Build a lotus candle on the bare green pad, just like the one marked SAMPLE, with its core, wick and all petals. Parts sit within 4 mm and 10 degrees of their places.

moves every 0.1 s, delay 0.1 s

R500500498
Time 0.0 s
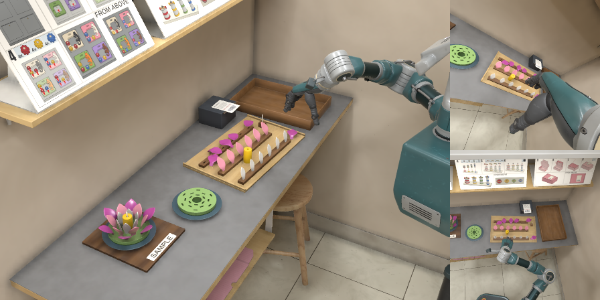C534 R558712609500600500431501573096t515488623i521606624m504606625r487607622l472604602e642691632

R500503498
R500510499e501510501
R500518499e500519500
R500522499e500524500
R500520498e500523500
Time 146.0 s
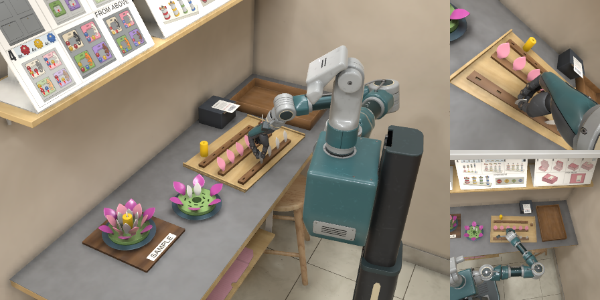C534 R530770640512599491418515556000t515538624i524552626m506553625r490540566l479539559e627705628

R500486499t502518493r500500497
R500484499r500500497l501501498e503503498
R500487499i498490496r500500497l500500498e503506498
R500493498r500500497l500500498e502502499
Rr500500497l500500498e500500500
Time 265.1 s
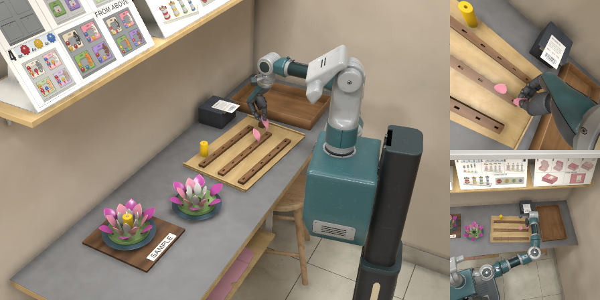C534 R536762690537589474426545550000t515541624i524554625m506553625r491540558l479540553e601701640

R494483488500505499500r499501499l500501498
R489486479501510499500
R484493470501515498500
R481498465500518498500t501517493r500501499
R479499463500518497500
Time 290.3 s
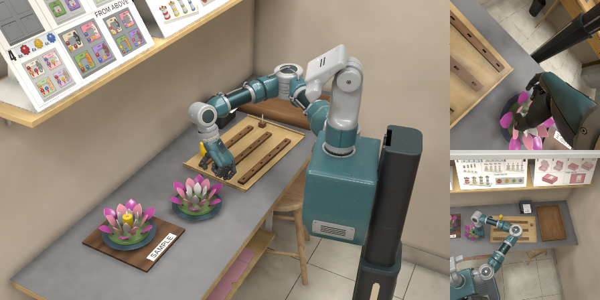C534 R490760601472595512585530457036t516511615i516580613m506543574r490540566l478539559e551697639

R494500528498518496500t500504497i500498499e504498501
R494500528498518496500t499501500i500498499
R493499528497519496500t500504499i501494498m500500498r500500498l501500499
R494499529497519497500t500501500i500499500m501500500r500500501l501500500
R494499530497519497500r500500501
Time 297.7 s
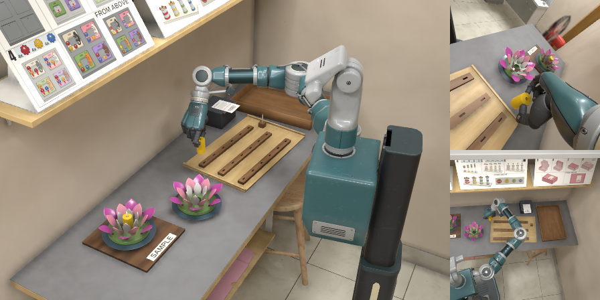C534 R477750627503600506469507405014t517526607i517566608m506545563r490542556l478542551e560696642

R496498444502511499500
R496500444502511499500
R496501444502511499500
R497507446502511499500e485494496
R498514452502510499500e485495496
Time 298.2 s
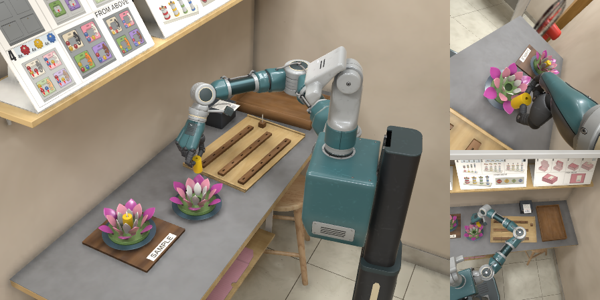C534 R475750599507599511452513413014t517526607i517566608m506545563r490542556l478542551e558695641

R498525465501507499500e485501496
R499533478501504500500
R500532490
R501524496
R501512499
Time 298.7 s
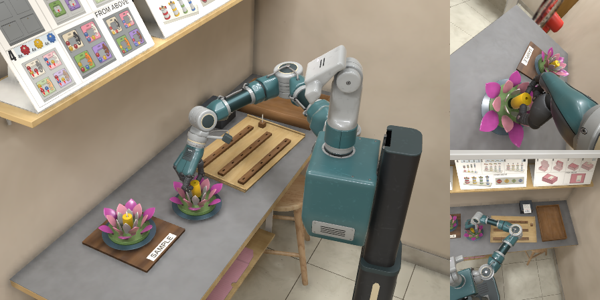C534 R474764586509599513444516418014t517526607i517566608m506545563r490542556l478542551e551696639

hold
hold
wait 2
R500500500
hold
hold
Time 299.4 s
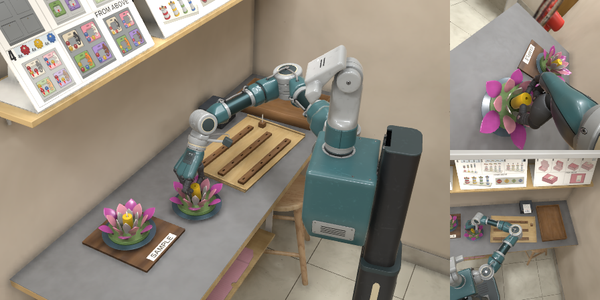C534 R474766586509599512444515418014t517526607i517566608m506545563r490542556l478542551e551697639

hold
R501501499
R501503499
R500504499500501499500
R500503498
R500502497500500500500
R500501496
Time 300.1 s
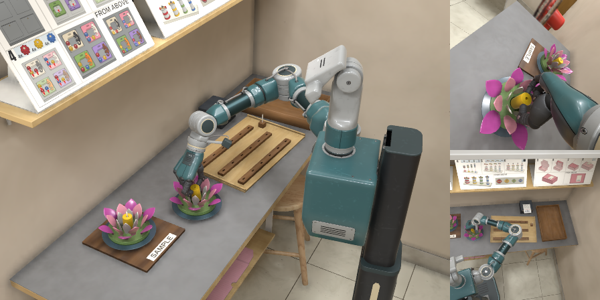C534 R474768586510599512444516419014t517526607i517566608m506545563r490542556l478542551e550698639

R499500497
Rt500504499r500501500
R501500499498500502500
R502500500495500503500
R503501501494500504500
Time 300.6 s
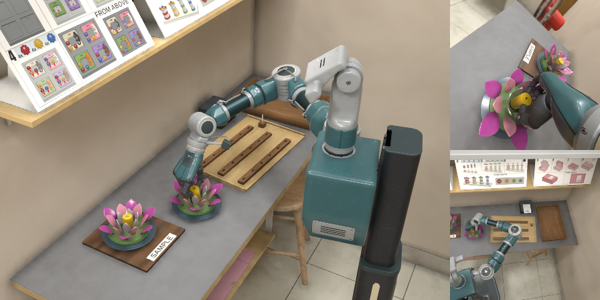C534 R473768586509599511444514418014t517526607i517566608m506545563r490543556l478542551e550698639

R503501502494500504500
R503501502494500504500
R502501502494500504500
R502501501
R502501500
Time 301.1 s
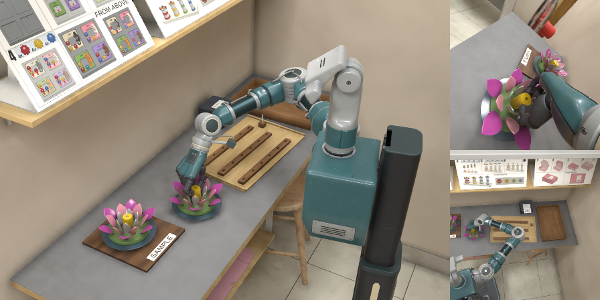C534 R474769587502600500443501418014t517526607i517565608m506545563r490543556l478542551e557702641

hold
hold
hold
R500501499
R500503499
R501503499
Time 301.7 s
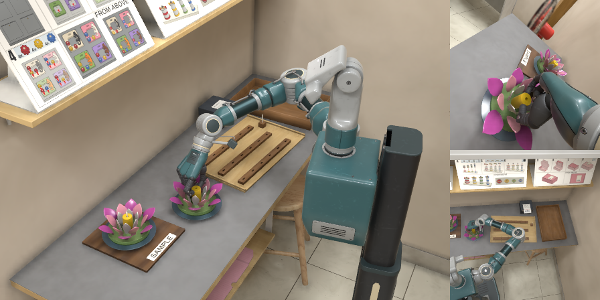C534 R474770587501600499443500418014t517526607i517565608m506545563r490543556l478542551e558702641

R501503499t500504499i501494497
Rt500501499i500498499
Rt500499500i500501500
R501500499500501500500t500498500i500501500
Rt500497500i500502500
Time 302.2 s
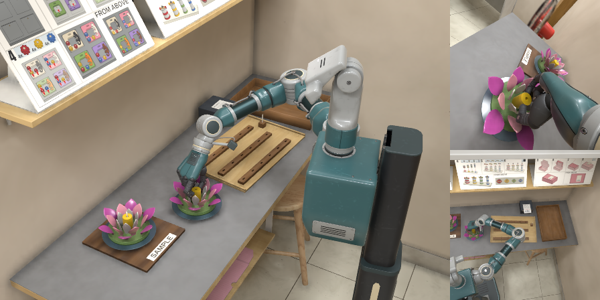C534 R474771587501600499443500418015t517525607i517567608m506545563r490543556l478542551e557703641

Ri500502500
R500500498t499495500i499507500m500500502r500499501l500499501
Rm500499506r500497503
Rr500498506l500499504
Rt500500499m500500506r500499504l500499503
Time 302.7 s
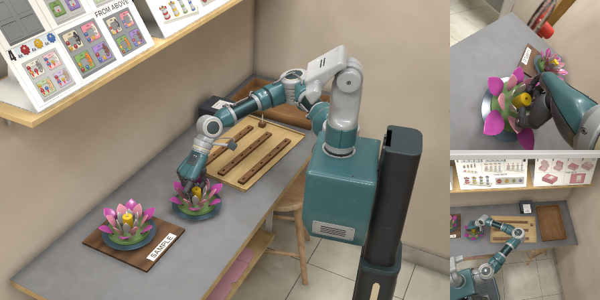C534 R474771587501600499443500418024t516520607i516573608m506544567r490541558l478541552e557703641

R501497499m500500506r500500503l501499506
R501487500r500500502e502493501
R502476502500501501500l501499504
R507473511500504501500m500500501r500500502l500500502
R513479521500509500500r500500502
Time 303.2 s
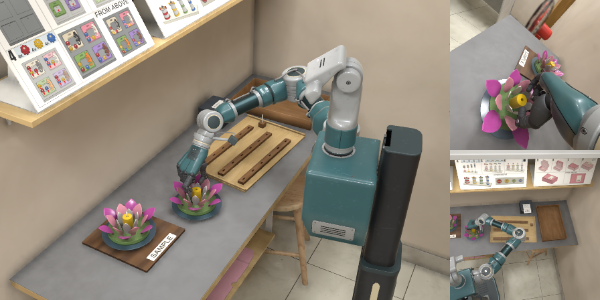C534 R475765588500600499442499419024t517520606i516574608m506544574r490540563l479539558e559701641

R519488534500513500500r500500502l500500501
R523495543500516500500r500500502
R526499548499518500500
R526500548499519500500
R526500548500519501500
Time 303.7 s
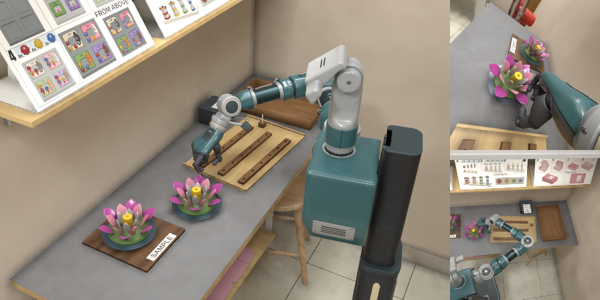C534 R486760608500600498423498437024t517520606i516574608m506544574r490540566l479539560e579700643

R526500548501519501500t499499500i500499499
R526500548500519500500t500501500
R526499548500519500500t500502500i500497499
R526499548500518501500t501508500i501492500
R526499548500518501500t501510500i501489500
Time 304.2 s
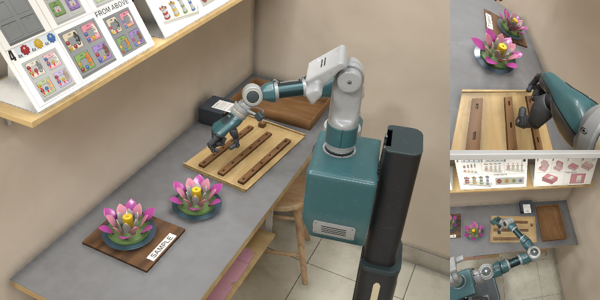C534 R499760634498600498406497467022t516521606i517572607m506544574r490540566l479539560e601701640

R526500548500519501500t500504500i500499500
R526500548501519500500t500501499i500499499m500500499r500500499l500500499
R526499548501519500500t500498500i500497500m500500501r499500500l501500500
R526498548500519501500t500501500i500496500l501500500
R526499548500519501500t500503501i500496501m500500501r500500501
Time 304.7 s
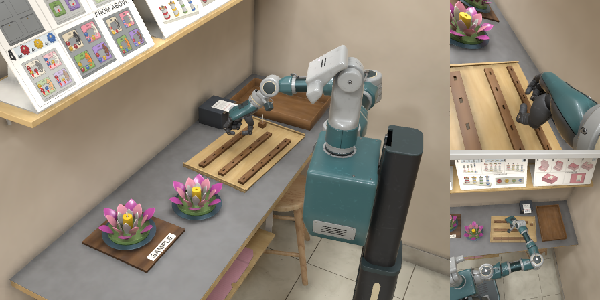C534 R512760659496600499400496500012t517527606i518565607m506543574r490540565l479539559e614701635

R526499547501518501500t500504500
R525499547501518500500t500501500i500499500
R526499547501519500500t501502499i501497499m500500499r500500499l500500499
R526499548501519501500t501500500i500499500m500501500r499500500l499500500
R526499547501519501500i500498500m500501500r499500500
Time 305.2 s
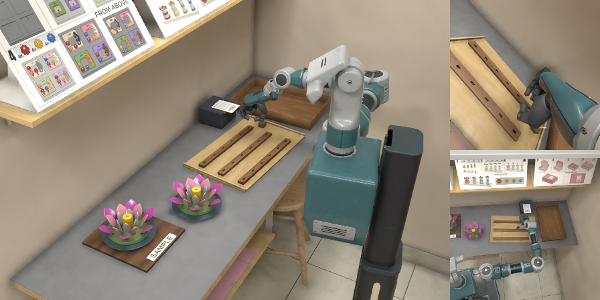C534 R526760684495600501406495533007t517531606i518561608m506543574r490540566l479539559e619700633

R524499546501518500500t500501500i500501500m500500501r500500501l500500501
R522499542501516500500i500501500
R517499531501513500500l501500500
R511501520501509500500
R505506509
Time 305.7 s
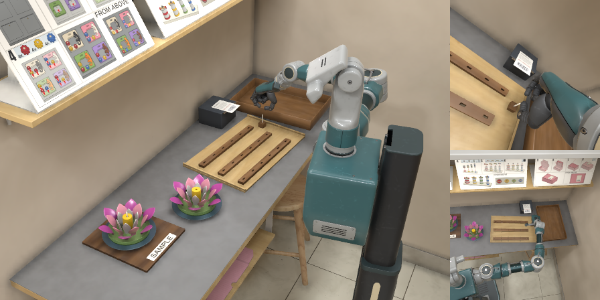C534 R537761705495600503418494558006t518532606i518562608m506544575r490540566l479539560e618699633

R501512502
R499510499
hold
R500499498
hold
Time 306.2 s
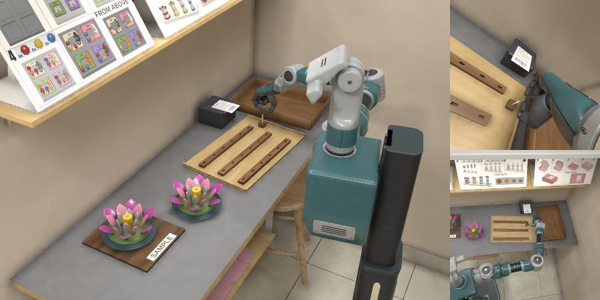C534 R538764707495600504419494559006t518532606i518562608m506544575r490540566l479539560e616699634

hold
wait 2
R500498497
hold
R500499498
hold
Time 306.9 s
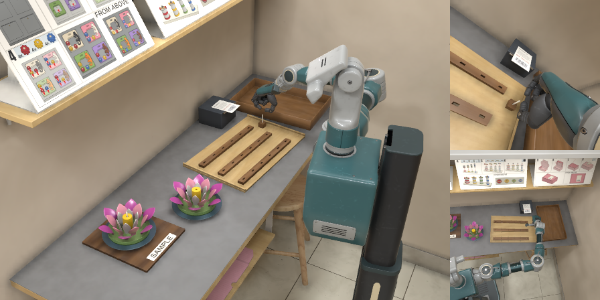C534 R538764707495600504419494559006t518532606i518562608m506544575r490540566l479539560e616699634

hold
R500502498
R500505499
R499509499
R499511499
R500511499
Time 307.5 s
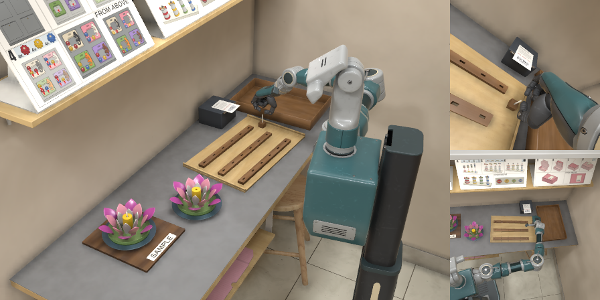C534 R537767707495600504419494559006t518532606i518562608m506544575r490540566l479539560e615699634

R500510499
R500508498
R499505498
hold
R500500498
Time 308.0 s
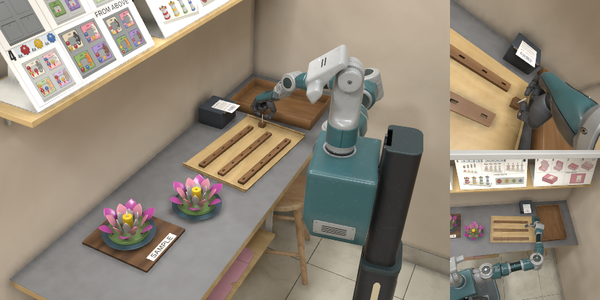C534 R537772707495600504419494559006t518532606i518562608m506544575r490540566l479539560e614700635

Rt500502500i500497500
Rt499505500i500495500
Rt500504500
Rt500503500i501495500
Ri500495500
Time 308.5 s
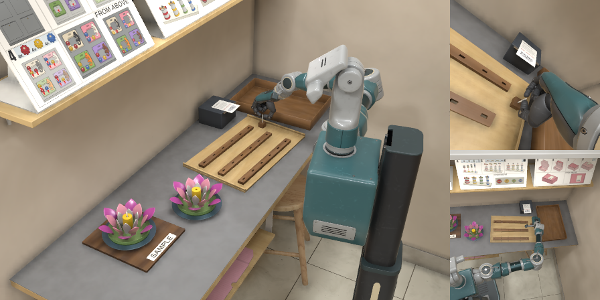C534 R537772707495600504419494559000t517536606i518558608m506543575r490540566l479539560e614700635

Rt500501500i501495500
Rt500502500i501495499
Rt500503500
Rt500500499i500499499r500500499
Rt500502498i500497498m500500497r500500498l500500498
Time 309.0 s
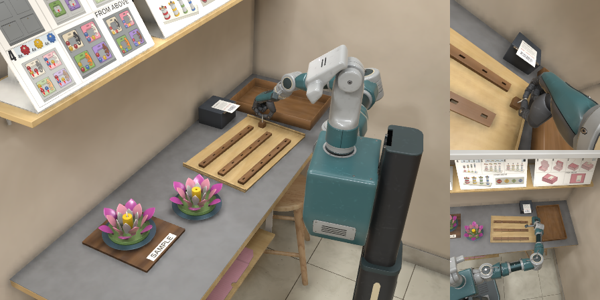C534 R537772707495600504419494559000t517537607i519553608m506543575r490540566l479539560e614700635

Rr500500497
R500496498t501504498i501496498m500500497r500500497l501500497
R500493498m500500497r500500497
R500488498m500500497r500500497l501501497
R500484498m500500497r500500497
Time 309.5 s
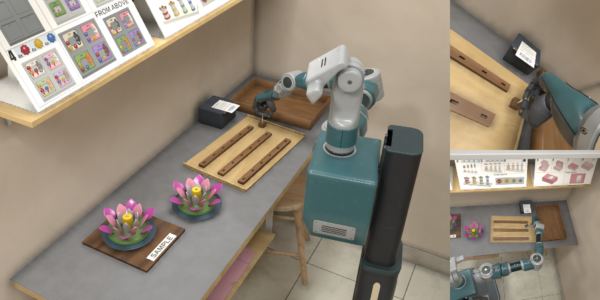C534 R537770707495600504419494559000t518537605i520552607m506544570r490540562l479539557e614700635

R500481498m500500497r500500497l500500498
R500481499m500500497r500501498l500500498
R501487499
Rm500501498r500501499
Rm500501498r500501499l500501499
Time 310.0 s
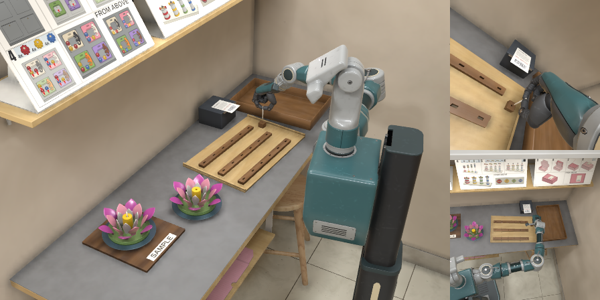C534 R537763707495600504419494559000t518537605i520552607m506544566r490541559l479540553e616699634

hold
R499497497
R497487492500498501500i500497499r499501499
R493476484500495501500
R487468473500490500500
R482468462500486500500
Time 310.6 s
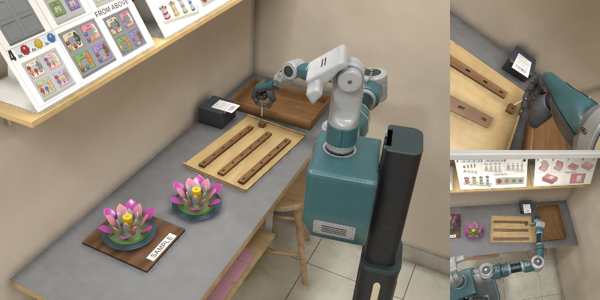C534 R535757703494600503417493555000t518537605i519552608m506545564r490542558l478541553e618699633

R478475455500484500500
R476485451500482500500
R475494450500481500500e501504500
R475498449500481501500e497505502
R474500449500481500500e495504503
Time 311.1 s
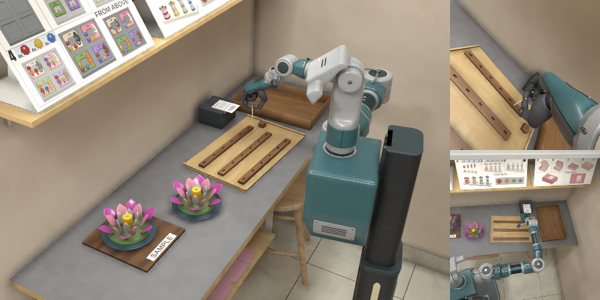C534 R523748680493600502404493527000t518537605i519552608m506545564r490542558l478541553e620698632

R474500449499481500500
R474499449499481500500
R475499449500481501500
R475499449500481501500
R475500449499481500500
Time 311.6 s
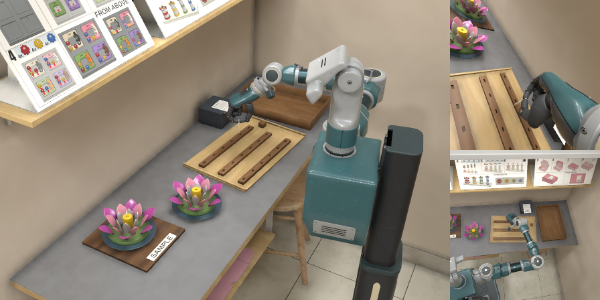C534 R509748654492600500401492494000t518537605i519552608m506545564r490542558l478541553e616699634

R475500449499481500500
R475500449500481501500
R475499449500481501500
R474499449500481500500
R474499449500482500500
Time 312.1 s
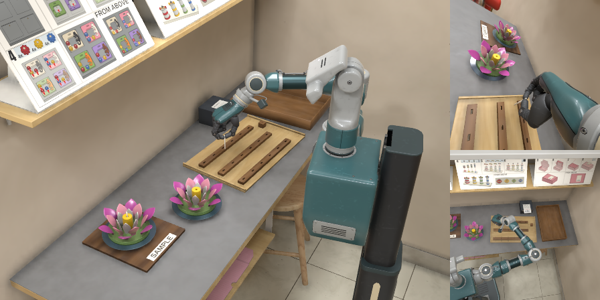C534 R496748629492600497409492460000t518537605i519552608m506545564r490542558l478541553e604700639

R475499449500482501500
R476499449499481501500e459502507
R475499449499481500500e454500505
R475499449500481500500
R476500450500482501500
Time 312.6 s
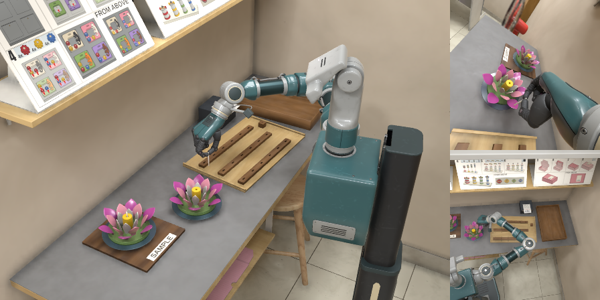C534 R482748603494600494427492432000t518537605i519552608m506545564r490542558l478541553e582702643

R480500458500485501500
R485500468499488500500
R492503481499493500500
R497507491
R500513497
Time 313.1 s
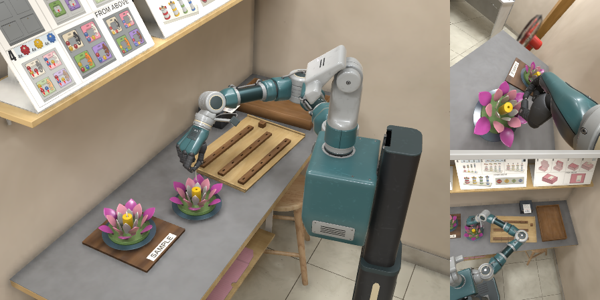C534 R474749587495600492443491418000t518537605i519552608m506545564r490542558l478541553e563703642

R501516498
R500512499
R500504499
hold
hold
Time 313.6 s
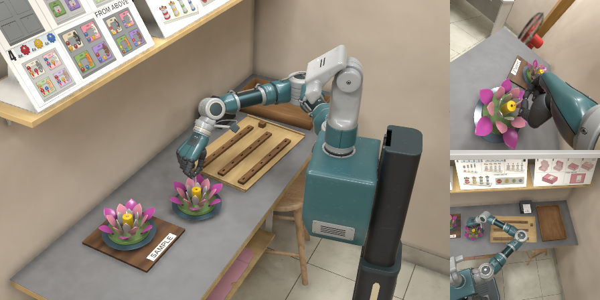C534 R473754587495600492443491419000t518537605i519552608m506545564r490542558l478541553e563705642

hold
hold
R501500499
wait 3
R501503499500499501500
R501506499
R501506499t501503499i501496497
R501503498e500499500
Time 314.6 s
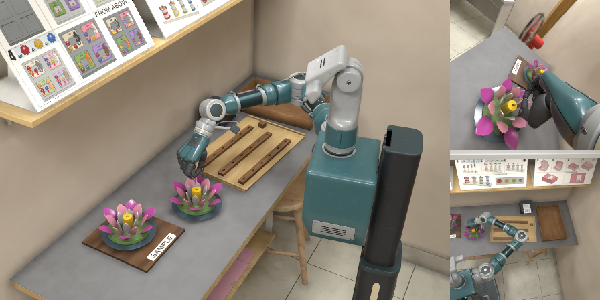C534 R474756587494599492444490418000t518537605i519552608m506545564r490542558l478541553e563706642

R501502498e499496500
R501502498e500499500
R500503499
R500504499
R500504499
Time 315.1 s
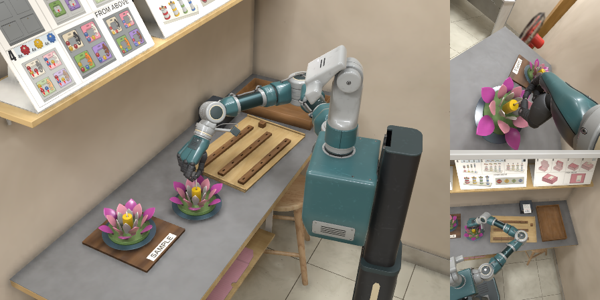C534 R474757587494599492444490418000t518537606i520551607m506545564r490542558l478541553e563706642

R501503498
hold
hold
hold
R501503499
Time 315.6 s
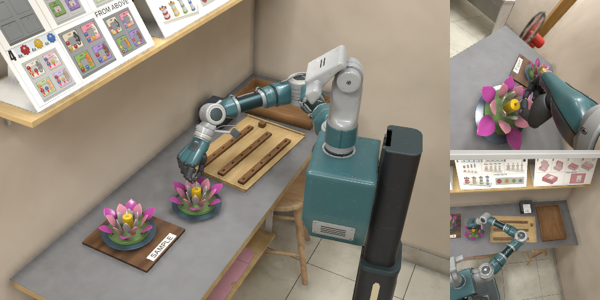C534 R474759586494599492444490418000t518537606i520551607m506545564r490542558l478541553e563706642

R501506499
R500510499
R500512499
R501513499
R501511499
